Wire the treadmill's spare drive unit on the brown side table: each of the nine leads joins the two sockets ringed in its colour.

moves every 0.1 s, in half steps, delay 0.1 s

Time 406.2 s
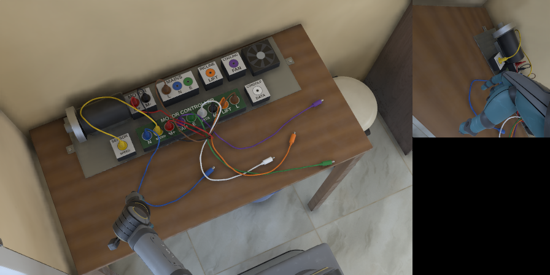C570 R456838322529595491461521590049t513497604i513581605m506536562e510766252

R554508541485508535500
R559510542483508539500
R559510542484508541500e553436557
R559510542484508541500
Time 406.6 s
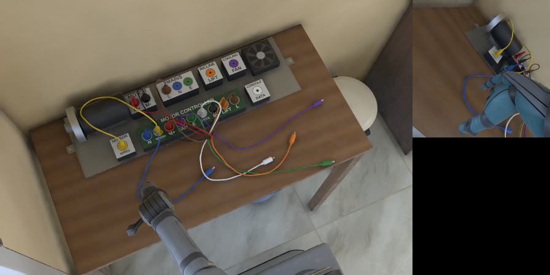C570 R465840329506598480460521589049t513497604i513581605m506536562e517756259

R559510542484510541500
R559510542482510541500
R559510542482510541500
R559508542484510541500
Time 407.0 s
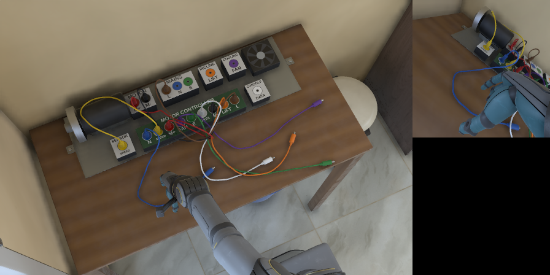C570 R472842335485595472460521589049t513497604i513581605m506536562e528747273

R559510542484510541500
R558514540484510541500
R556522538484508541500
R551530535487508538500
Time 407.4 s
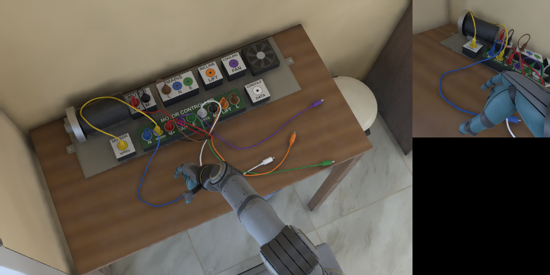C570 R481844341463585464460521590049t513497604i513581605m506536562e535746285

R549538529490506532500
R542538524495504521500
R535534517
R528522514
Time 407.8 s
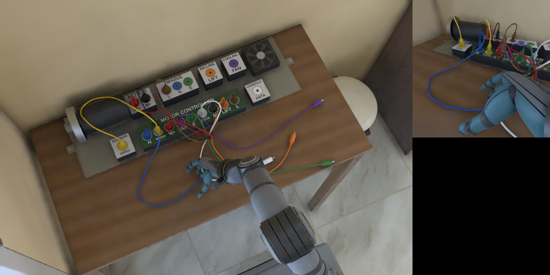C570 R488849345448576461460519590049t513497604i513581605m506536562e533750293

R526512512
R528504512
R528500512
R528498512
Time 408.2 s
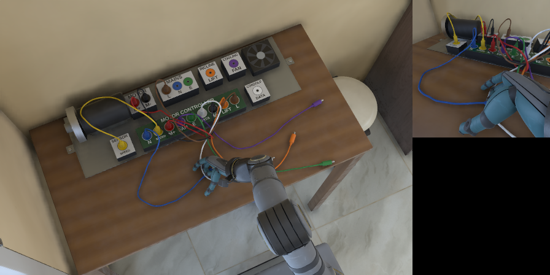C570 R493851347447575461460518590049t513497604i513581605m506536562e534751296

R526494512e500500502
R520486511
R518480510
R515478508
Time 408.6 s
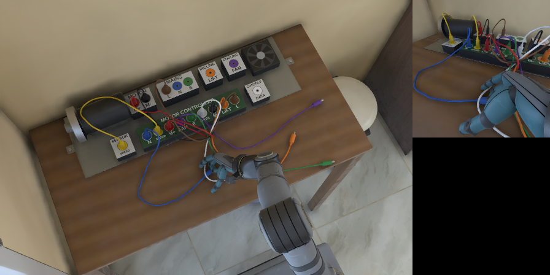C570 R497850350447575461460519590049t513497604i513581605m506536562e534751296

R520482511
R522488513
R524494515
R524496515
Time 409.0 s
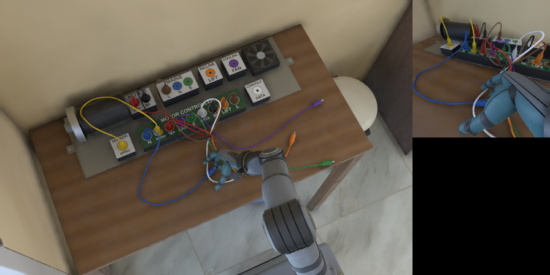C570 R500847351447575461460519590049t513497604i513581605m506536562e536750296

R527498516
R527502516
R527506516
R524508515
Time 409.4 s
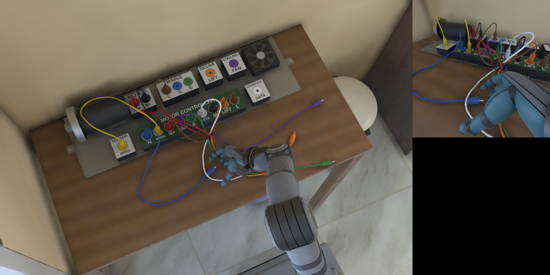C570 R504848354447575461460519590049t513497604i513581605m506536562e536751298

R522508513
R509500505
R492488497
R480474489
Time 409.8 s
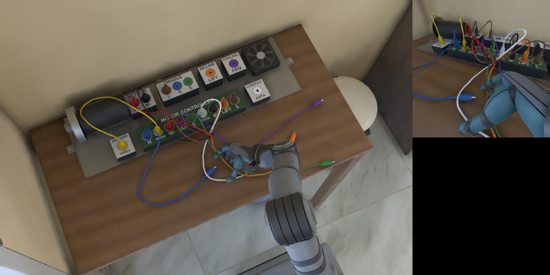C570 R507848355447575461460519590049t513497604i513581605m506536562e537751299

R478466485
R482460484
R484458484
R484458486
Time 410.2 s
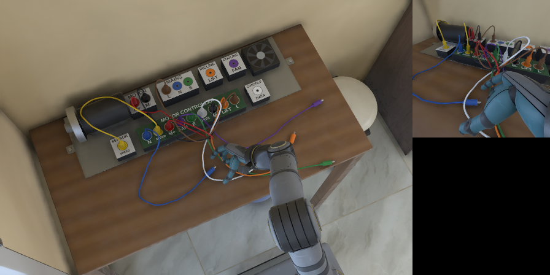C570 R503842352447575461460519590049t513497604i513581605m506536562e539747294

R486462486498500500500
R491472491
hold
hold
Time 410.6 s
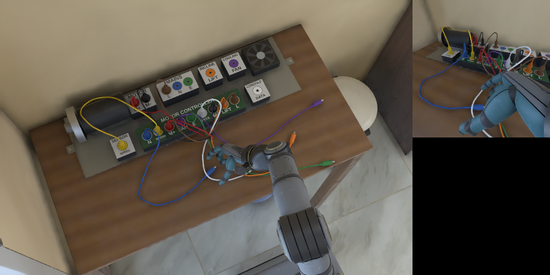C570 R501837351447575461460519590049t513497604i513581605m506536562e542745290

hold
hold
R489504495500498486500
R479506493502494471500
R473506492502492459500
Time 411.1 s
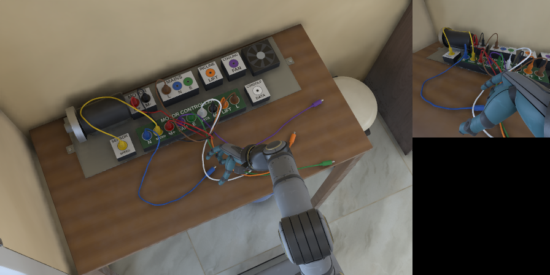C570 R500837350450577460460521589049t513497604i513581605m506536562e541744288

R475504494504490455500
R477502495505490453500e466506473
R479502497505488453500e456510472
R479502497507486452500e447516471
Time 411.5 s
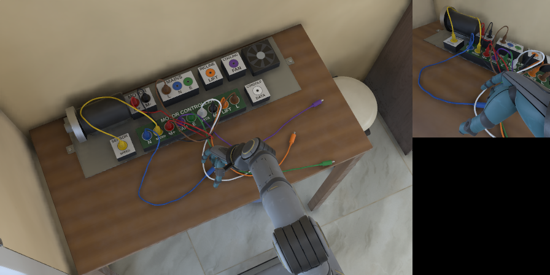C570 R496839349477589460462530587049t513497604i513581605m506536562e537745284

R481502497508486454500
R481504495510486454500
R481504493510484456500
R479504493514484456500
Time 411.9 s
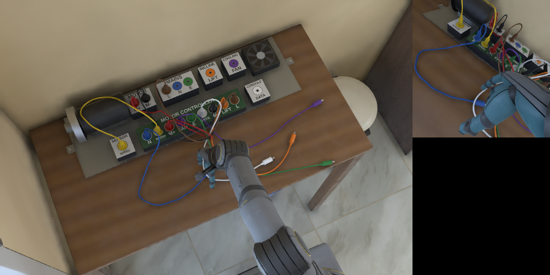C570 R494839348504593463463535586049t513497604i513581605m506536562e528748279

R479504495514482458500
R479504495518482457500
R481504495520482459500
R481506493525482460500
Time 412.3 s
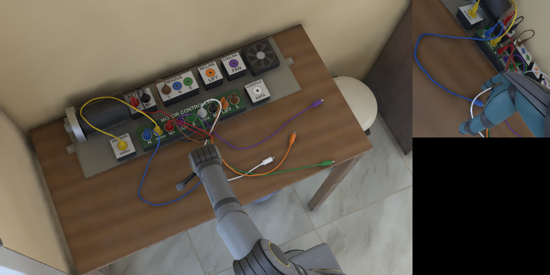C570 R492840347527592472463537586049t513497604i513581605m506536562e519754274

R483508492527482462500
R483510494529484463500
R485512496529484465500e455554442
R487516496532486467500
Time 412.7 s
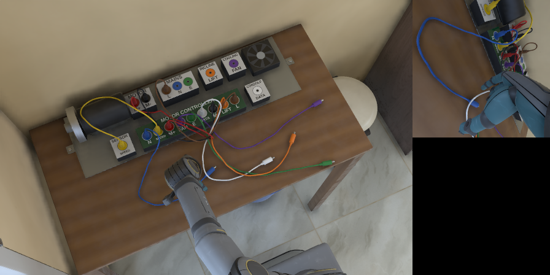C570 R489841347549587490462531587049t513497604i513581605m506536562e511761265

R492520497532486469500
R498530500530490471500
R505542503527492476500
R511546506
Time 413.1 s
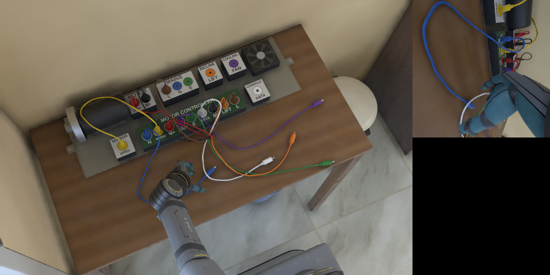C570 R488845347564577509461522589049t513497604i513581605m506536562e505772257

R515544508509496493500
R522530509
R526518510
R530506512
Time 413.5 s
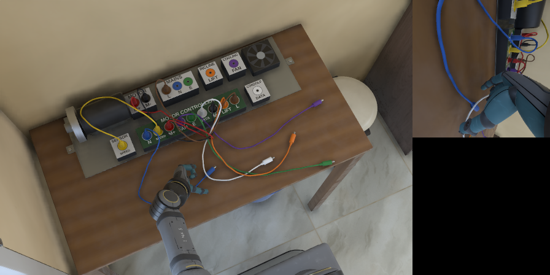C570 R491852348567573514460519590049t513497604i513581605m506536562e503776256

R530502514
R530498514
R528494512
R524486511
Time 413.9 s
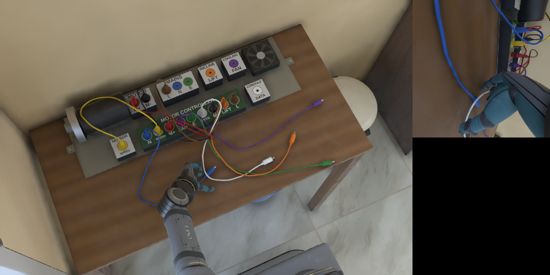C570 R495852350567573514460519590049t513497604i513581605m506536562e503775257

R518480510
R517476508
R520478509
R522484511
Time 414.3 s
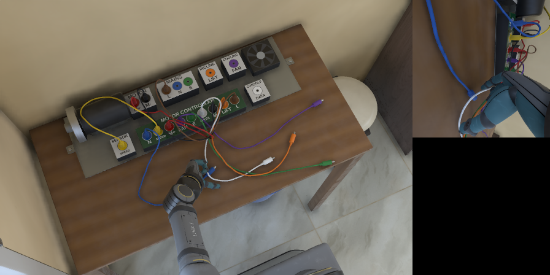C570 R499849351567573514460519590049t513497604i513581605m506536562e505772257

R526490514
R529498516
R529504516
R528508514
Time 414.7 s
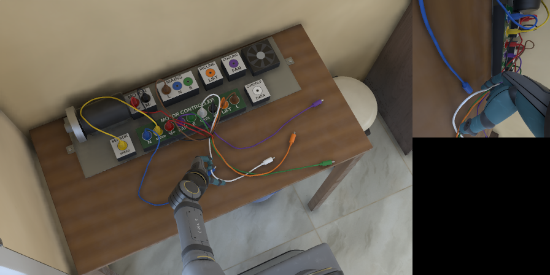C570 R503847353567573514460519590049t513497604i513581605m506536562e505771258

R524510513
R511502505
R492494497
R478484489
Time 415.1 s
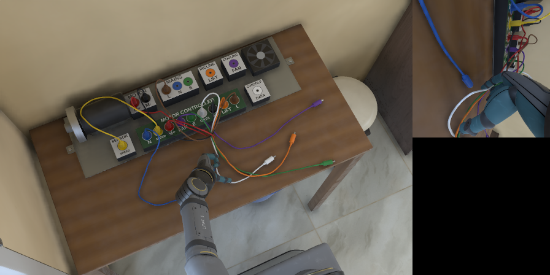C570 R506848355567573514460519590049t513497604i513581605m506536562e505770259

R471476484
R473470482
R475468481
R477468483
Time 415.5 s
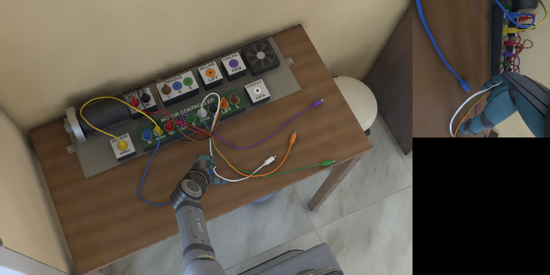C570 R501844352567573515460519590049t513497604i513581605m506536562e507769256

R480472485
R487480492
hold
R500496500
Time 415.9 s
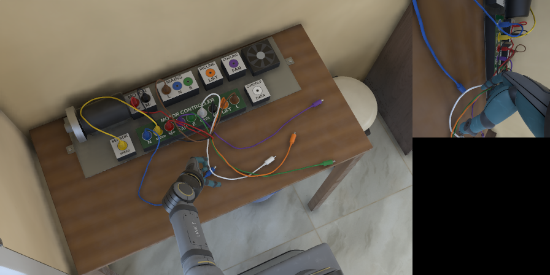C570 R498840350567573515460519590049t513497604i513581605m506536562e508768255

hold
hold
hold
R500504502500500502500t500503497i499495494
R499510504502498502500t500508492i499489487
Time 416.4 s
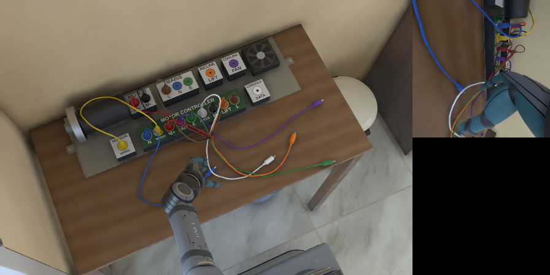C570 R498840350567573515460519590049t513497604i513581605m506536562e508768255

R499514504505494503500t500512487i500489487
R499514504507490505500t500511489i501490492
R498514502507486507500t500510493i501490497
R498514502509484509500t501509497i501490499
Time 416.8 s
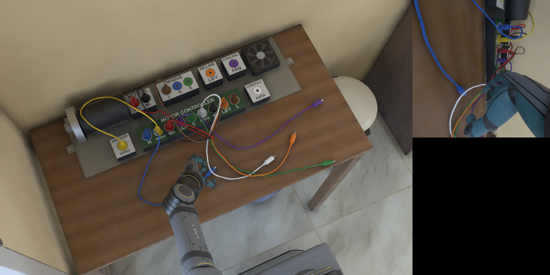C570 R497843350564574520456515588026t513512592i513565592m506536562e508769253

R498514502509484509500t502511499i501495500
R499514504509484509500i500495500
R499514504509484509500t499499500i500498500
R499516504509484509500t499502498i501492497m500500498
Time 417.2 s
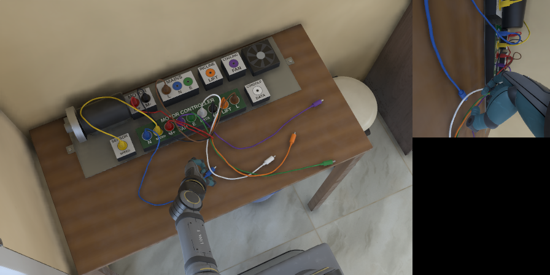C570 R496845351559575528448509585013t515521591i514558592m506536562e508769251

R498514502509486509500t499498500i500498500m499500500
R498514502507486507500t501502500
R498514502507490505500t501503500i501497500m500500501
R501516504505492503500t501512496i502489495m500500498
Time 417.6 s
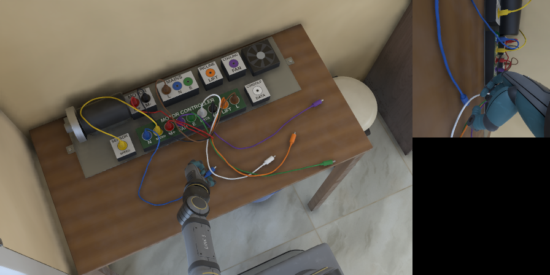C570 R496847351553576537441502580012t514521590i515555591m505536562e508770249

R501524506503496504500t500502500i500499500m500500501
R503532506t500498501i499505502m500500501
R507538507
R507538509
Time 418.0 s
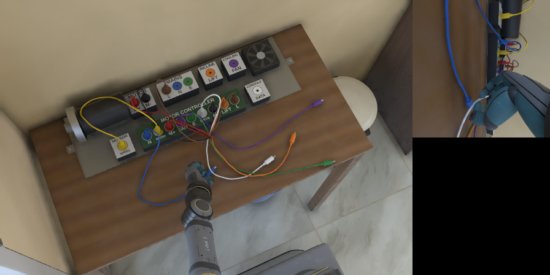C570 R496852352551577539439500579008t514525590i515553591m505536562e506773250

R514530512
R517520518
hold
R509502509
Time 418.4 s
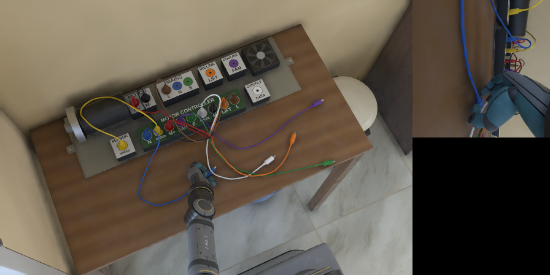C570 R497856354551577540439500579010t514523590i515555591m505536562e504775252

hold
hold
hold
Rt500502500i500498500
R502498502t500505500i500495500
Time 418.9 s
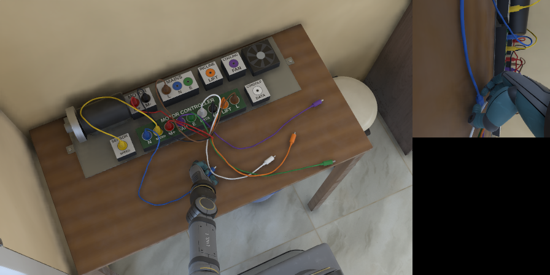C570 R498856354551577540439500579010t514523590i515555591m505536562e504775253

hold
R502498502i501495500
Ri501495500
Rt500497500i500499500
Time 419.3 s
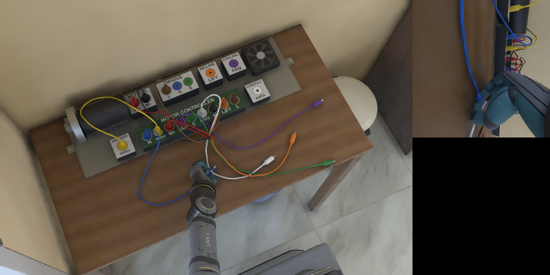C570 R498856354551577539439500579004t514527590i515551592m505536562e504775253

Rt501502498i501496497m500500499
Rt502509496i502491495m500500497
Rt502512494i502489493
R500500500t501507497i501493496m500500497
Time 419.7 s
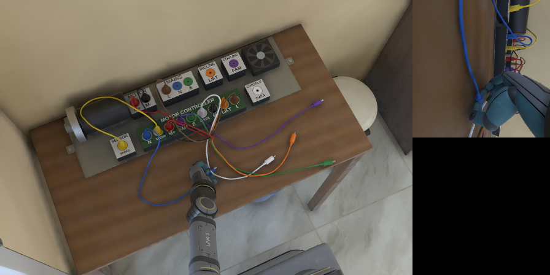C570 R498856354551577539439500579003t515527590i516549591m505536560e504775253

R493498493t500504499i500495498m500500497
R484496484
R477490477m500500497
R474482473t500504498
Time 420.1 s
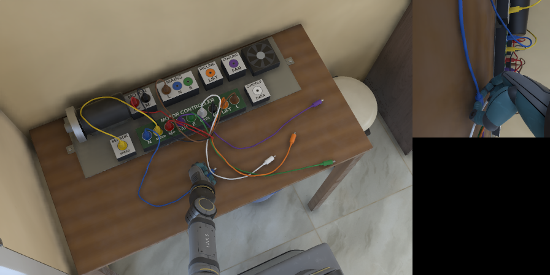C570 R497856353551577539439500579003t515527590i515549591m505536557e505775251

R476474475
R479466479m500500498
R482454490501502506500
R486444500500504512500
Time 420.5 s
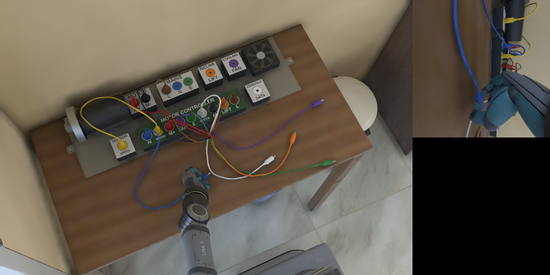C570 R492852349551577539439500579003t515527590i515549591m505536555e507773246

R489436510501508524500m500501499
R490430514501510536500
R491426520502512542500
R490420526503512546500
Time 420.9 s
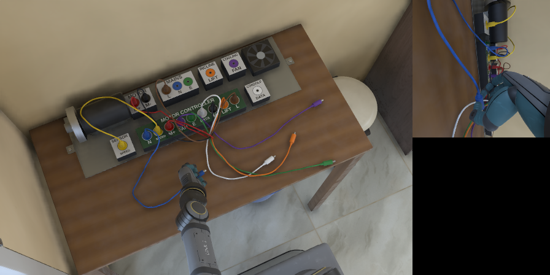C570 R490841350541583538443491582003t515527590i515549591m505537553e512765247

R491420534503512546500
R490420542501510546500
R491424552501510546500
R492430560499510547500
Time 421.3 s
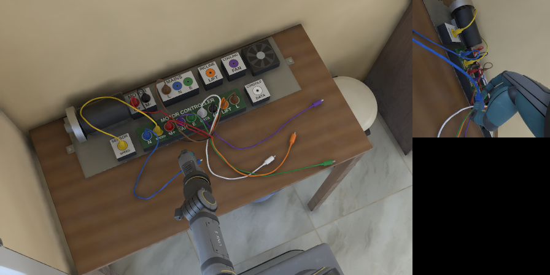C570 R487828355520591536453476585003t515527590i515549591m505537553e519756252

R492440568498510545500
R490448574496508545500
R490460582494508545500
R490468586495508547500
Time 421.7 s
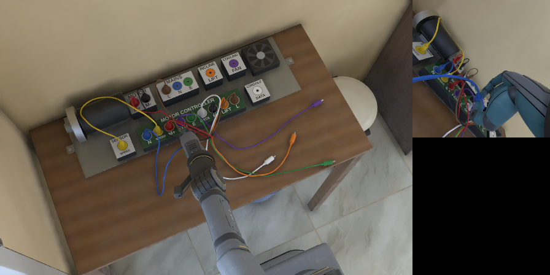C570 R484819366498594534465467588003t515527590i515549591m505537553e525749264

R489478591493508548500t500505498i501494497m500500499
R489484591490508546500t501507497i502493496
R487490591488508546500t501508496i502492495
R487494591488508546500t501509496i502491494
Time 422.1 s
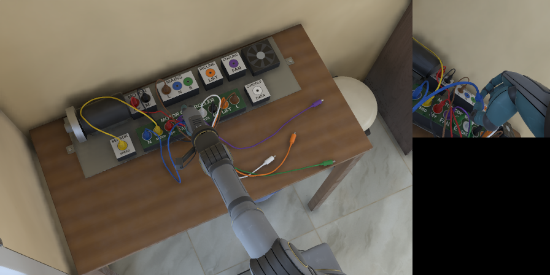C570 R481815382472591530480464591003t515527590i516549591m505537552e532746282

R487498591486508546500t501510496i501490494
R485502591484508545500t501511495i501489493
R485504591480510543500t501512495i501488493
R485510591478510544500
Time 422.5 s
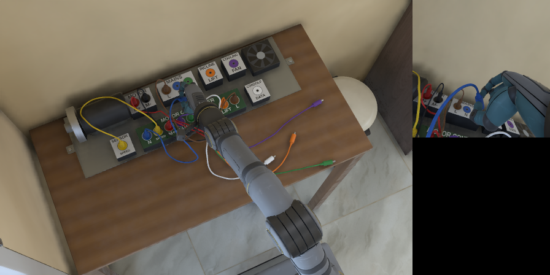C570 R478815397452584524494469595003t515528590i516549591m505537552e540751300

R486520589478512542500
R490532582478512542500
R490550570475512540500
R494564555475514540500
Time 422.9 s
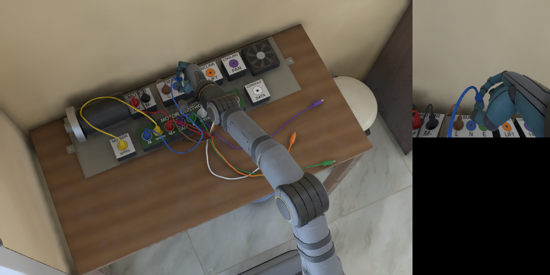C570 R475818411435574518506482598002t514528590i518549592m505537552e545761315

R495574537477514536500
R497576523480512531500
R498572512487508520500t503507497i500491494
R499562506t502504499i499494496
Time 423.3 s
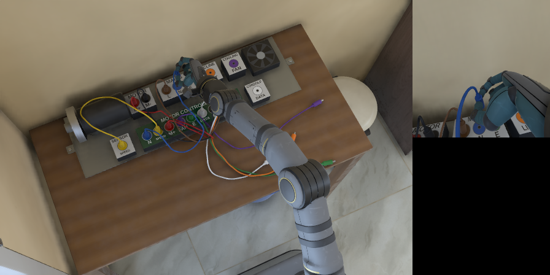C570 R474829416424564515515495599002t514528590i518549592m505537552e548773324

R500542502
hold
Rt501505498
hold
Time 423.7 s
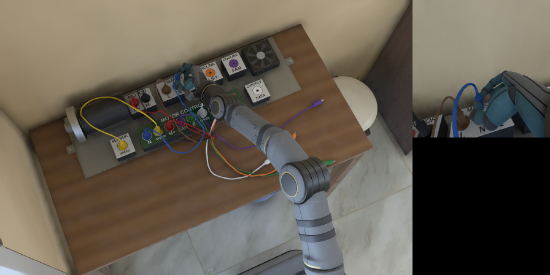C570 R474835416423562515516497599003t516527590i515548592m505537552e549776326

hold
hold
hold
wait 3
R494510499
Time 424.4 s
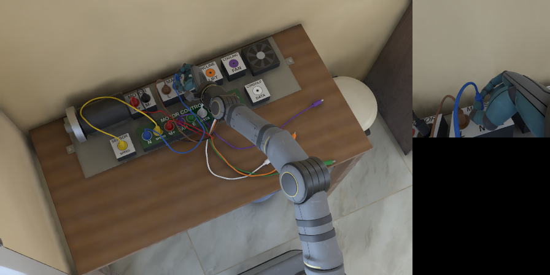C570 R474835416423562515516497599003t516527590i515548591m505537552e549776326

R490520499498500502500
R490524499
R496520501
R500518500
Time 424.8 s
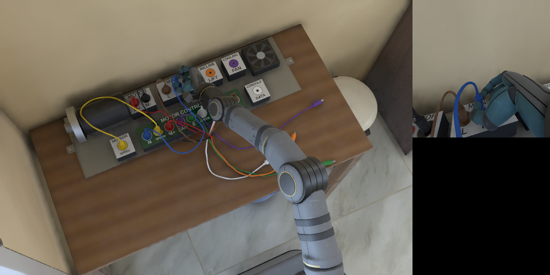C570 R472839416422561514516498599003t516527590i515548591m505537552e548778327

R502518500
R502514500
R502510500t500506498
Rt500507497i502492496
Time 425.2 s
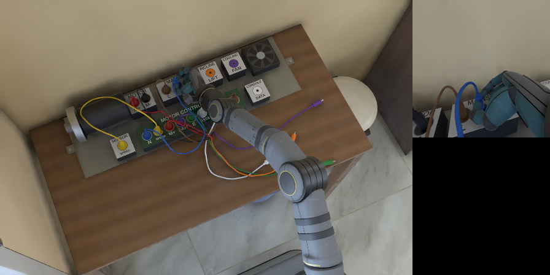C570 R473841416422561514516497599003t516527590i515548591m505537552e548780327

Rt500509496
Rt500510496i502490495
Rt500511495i501489494
R500502502502500500500t500517491i501484490m500500501
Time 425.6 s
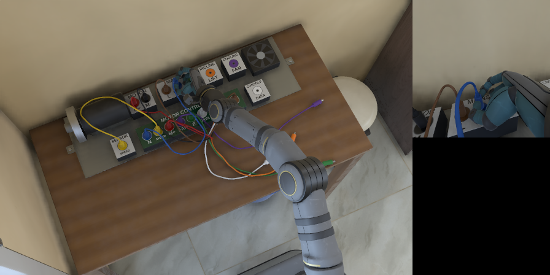C570 R473841416422561514516498599002t516527590i519548591m505537552e548780327

R502502502506500499500t501519488i501483487
R502504500510500499500t502520488i503481486
R502508500512500498500t502521488i504481486
R500510498512500498500m500500499
